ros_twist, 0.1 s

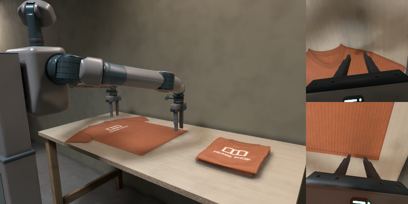R 763 -316 52, 0 0 -100, 100 0 0, 52. L 762 319 51, -1 0 -100, 100 0 -1, 52. Base. Camera -419 -1070 503, 76 62 -19, 63 -78 -3

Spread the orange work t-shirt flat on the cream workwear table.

right_twist: {linear: {x: 0.000, y: 0.005, z: -0.063}, angular: {x: 0.00, y: 0.00, z: 0.00}}
right_gripper: {position: 0.052}
left_twist: {linear: {x: 0.000, y: 0.000, z: -0.065}, angular: {x: 0.00, y: 0.00, z: 0.00}}
left_gripper: {position: 0.052}
cmd_vel: {linear: {x: 0.000, y: 0.000}, angular: {z: 0.00}}
